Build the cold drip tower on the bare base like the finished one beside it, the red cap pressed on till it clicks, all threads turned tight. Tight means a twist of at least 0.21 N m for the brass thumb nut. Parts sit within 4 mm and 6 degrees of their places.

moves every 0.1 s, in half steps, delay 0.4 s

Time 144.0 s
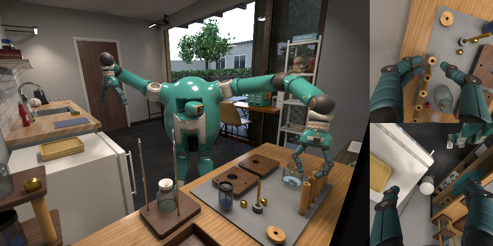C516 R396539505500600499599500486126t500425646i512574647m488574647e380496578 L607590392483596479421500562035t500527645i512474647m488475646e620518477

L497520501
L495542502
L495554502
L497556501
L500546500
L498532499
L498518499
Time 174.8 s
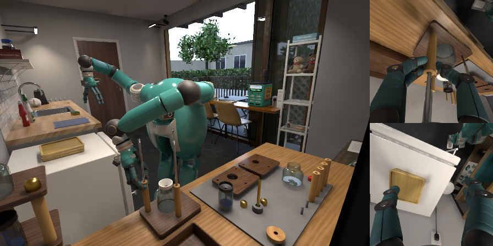C516 R356539525500600499588500453126t500425646i512574647m488574647e366496599 L457602399539590483532504595014t500515645i512485645m488483646e502520420

Li500494501m500495500
Lm500497500
hold
hold
L492492503
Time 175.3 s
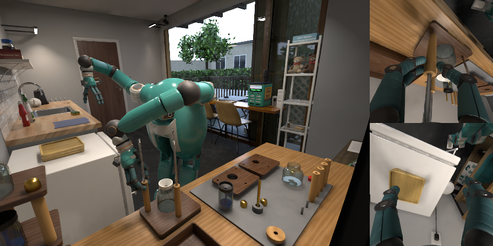C516 R356539525500600499588500453126t500425646i512574647m488574647e366496599 L457602399539590483532504595023t500520646i512481646m488479647e502520420

L476476509
L462458515500498500500i500499500
L456442519501498503500e470468517
L466424515500496504500
L485408509501494507500
L497402501500492509500
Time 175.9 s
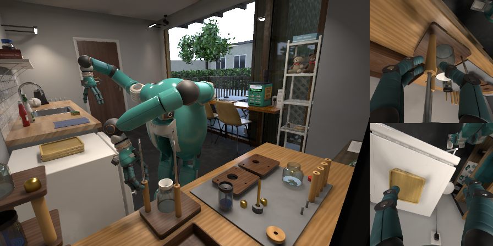C516 R356539525500600499588500453126t500425646i512574647m488574647e366496599 L455600400539590483532504595031t500525646i512477646m488476647e501519421

L503398499500490509500
L502396501500490509500
L500398500500490509500
L501400498500492509500
L503398499501492512500
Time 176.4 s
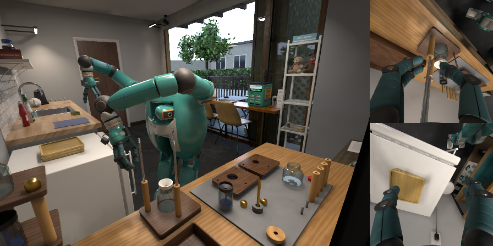C516 R356539525500600499588500453126t500425646i512574647m488574647e366496599 L448578403535592485527505596032t500525646i512476646m488476647e499508424

L507400499501490512500e517454517
L515402496499490511500e516444523
L535418487501488512500e540450518
L562442476500486515500e571466504
L583478468500486515500
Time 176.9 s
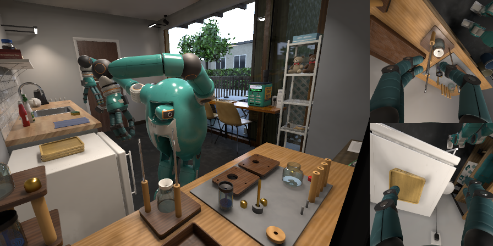C516 R356539525500600499588500453126t500425646i512574647m488574647e366496599 L448549403527596488518507598032t500525646i512476646m488476647e505495427

L591512465500488513500
L586532467502490510500
L577536472500492509500
L566532477499492506500
L547524484500494504500
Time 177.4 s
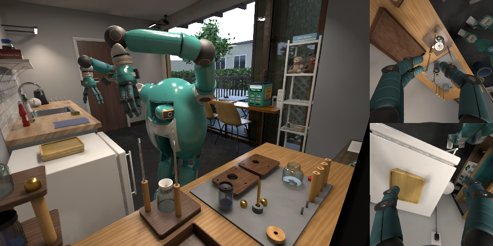C516 R356539525500600499588500453126t500425646i512574647m488574647e366496599 L461531398516598491505509600032t500525646i512476646m488476647e521485429

L527514490
hold
L501500498500500500500
hold
L500500500
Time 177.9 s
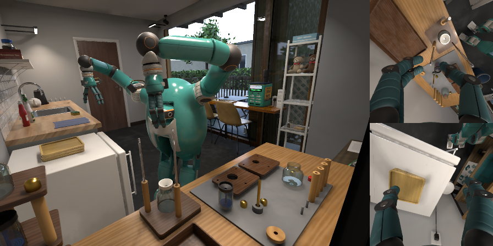C516 R356539525500600499588500453126t500425646i512574647m488574647e366496599 L480539392508599492497508600032t500525646i512476646m488476647e542490428

B498501503
B494505513
B488510528
B481515542
B475520553
B471523562
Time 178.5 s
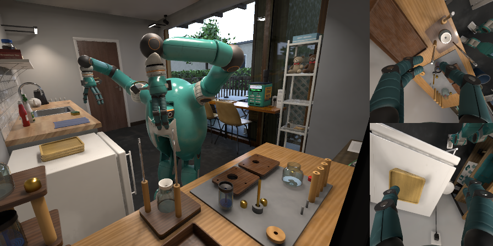C516 R356539525500600499589500454126t500425646i512574647m488574647e366496599 L482540391508599492496508600032t500525646i512476646m488476647e544491428

B469524568
B467524571
B467525572
B469524568
B472522562
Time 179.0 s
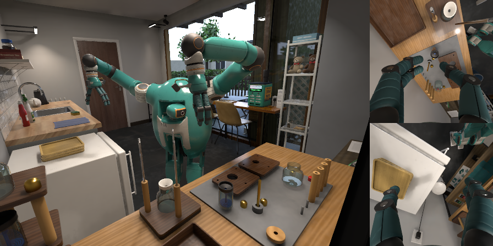C516 R372539511500600499595500469126t500425646i512574647m488574647e369496585 L518540400509599494479508597032t500525646i512476646m488476647e573491447

B476518553
B481515542
B487510528
B494505514
hold
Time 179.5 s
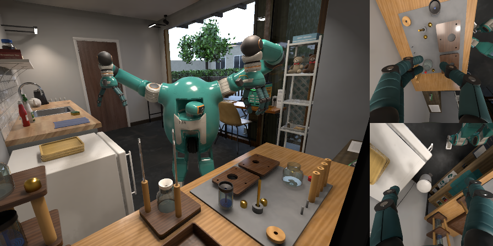C516 R401539494500600499600500495126t500425646i512574647m488574647e378496565 L571540426510599496455508589032t500525646i512476646m488476647e611491485

hold
hold
hold
hold
hold
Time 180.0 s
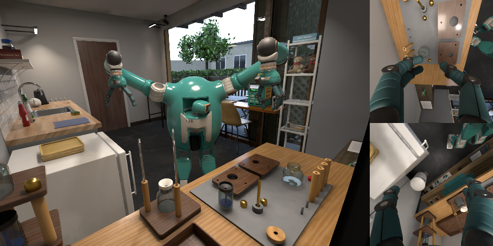C516 R412539491500600499600500505126t500425646i512574647m488574647e382496558 L588540438511599497446508584032t500525646i512476646m488476647e622491501

hold
hold
hold
L503502499t500501500i500499500m500499500
L514518489498496504500t500502500i500498500m500498500
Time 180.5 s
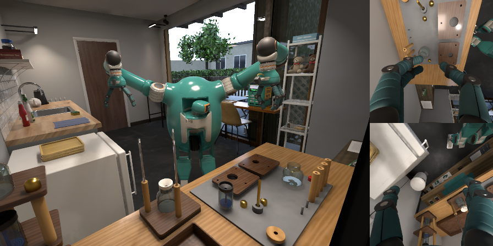C516 R411539490500600499600500504126t500425646i512574647m488574647e382496558 L587540438511599497446508584032t500525646i512476646m488476647e622491501

L530538479497492507500
L546558466495490511500
L557570458491488514500
L562576456491486514500
L563578454491486514500
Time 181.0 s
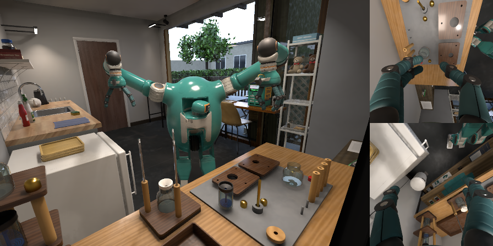C516 R411539490500600499600500504126t500425646i512574647m488574647e382496558 L588542437510599497445508583033t500526646i512475646m488475647e623492501

L563578454491486514500
L563578454491484515500
L562578456491486515500e508540493
L560576455490486513500
L557572458490486511500
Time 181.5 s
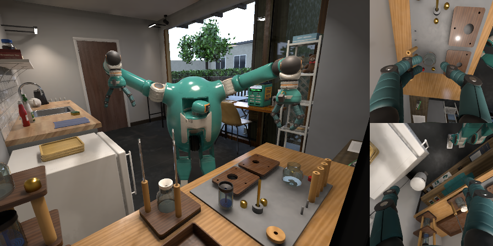C516 R411539490500600499600500504126t500425646i512574647m488574647e382496558 L603561426499600491435506576036t500527646i512474647m488474647e629503501

L553570463492488512500
L542552471493490510500
L527534480495494506500
L513516491
L503504497500498500500
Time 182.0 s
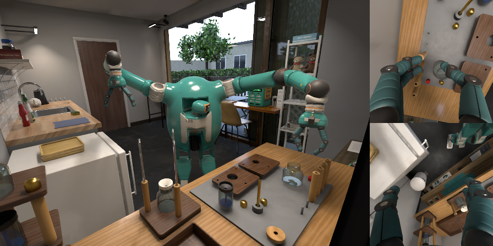C516 R411539490500600499600500504126t500425646i512574647m488574647e382496558 L620582413487598482425502566036t500527646i512474647m488474647e631515498

hold
hold
hold
L497520501
L496540500
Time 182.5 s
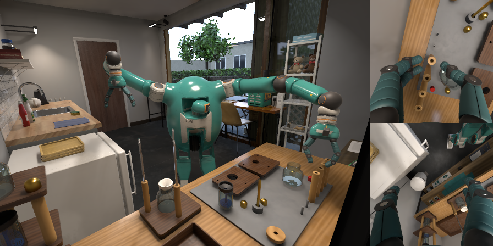C516 R411539490500600499600500504126t500425646i512574647m488574647e382496558 L627590408483596478421500562036t500527646i512474647m488474647e629523495

L496552500500502500500
L498552499
L500546500
L500534500
L500516500
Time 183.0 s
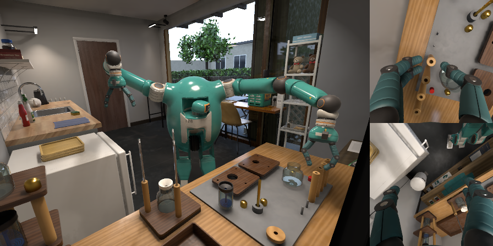C516 R411539490500600499600500504126t500425646i512574647m488574647e382496558 L626595409483596479421500561036t500527646i512474647m488474647e629525494

hold
hold
L500500500
hold
hold
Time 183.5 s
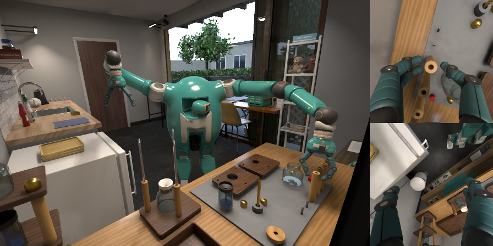C516 R411539490500600499600500504126t500425646i512574647m488574647e382496558 L626605408483596479422500562036t500527646i512474647m488474647e628530493

Lt500495500i500505500m500506500
hold
Lt500495500i500505500
Lt500495500i500505500m500506500
Lt500495500i500505500m500506500
Lt500495500i500505500m500506500
Lt500495500i500505500m500506500
Lt500497500i500505500m500506500
Lt500498499i500501499m500502499
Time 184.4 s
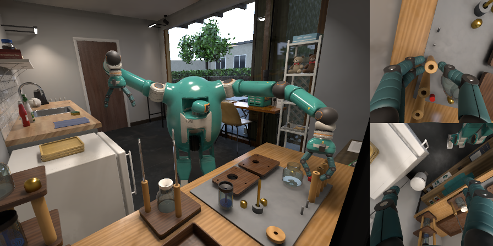C516 R411539490500600499600500504126t500425646i512574647m488574647e382496558 L626605408483596478422500562024t500521646i512479647m488480647e628530493

Lt500494497i500503498m500504498
Lt500490496i500506498m500506497
Lt500489496i500507498m500507497
L500488500m500507497
L500466500i500508497
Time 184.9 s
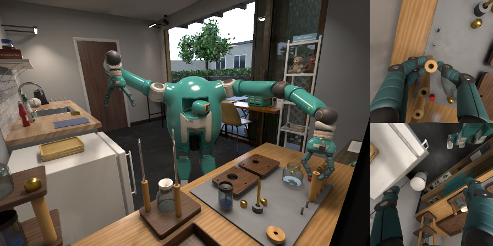C516 R411539490500600499600500504126t500425646i512574647m488574647e382496558 L626605408483596478422500562015t500518646i512484647m488486648e628530493

L500446500m500508497
L499438502
L489434506
L471430511
L452426518501500498500e509444519
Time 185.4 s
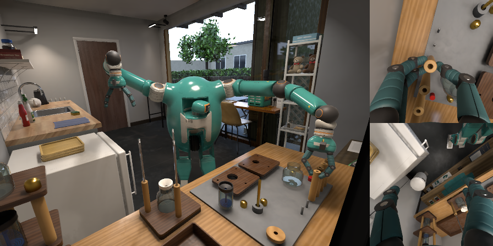C516 R411539490500600499600500504126t500425646i512574647m488574647e382496558 L626602408483596478422500562013t500516645i512484647m488486647e629529493

L437424522
L429424524
L428426526502500501500
L428426526
L431428525503500499500
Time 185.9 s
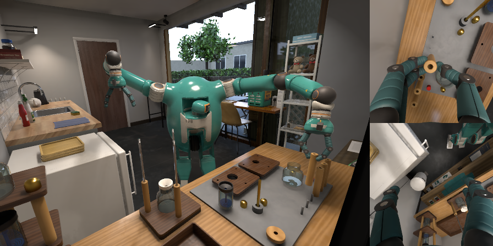C516 R411539490500600499600500504126t500425646i512574647m488574647e382496558 L620583411483596478422500562013t500516645i512484646m488486646e631517497

L429428524503500499500
L426426525
L428426526502500501500
L428426526503500499500e473456496
L429428524503500499500
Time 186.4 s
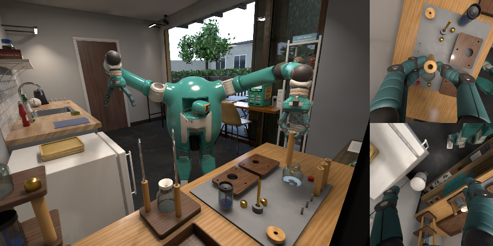C516 R411539490500600499600500504126t500425646i512574647m488574647e382496558 L600563418484597479421501562013t500516645i512484646m488486646e631505501

L426426525
L429428524502500501500
L429426524
L434430524503500499500
L435434525
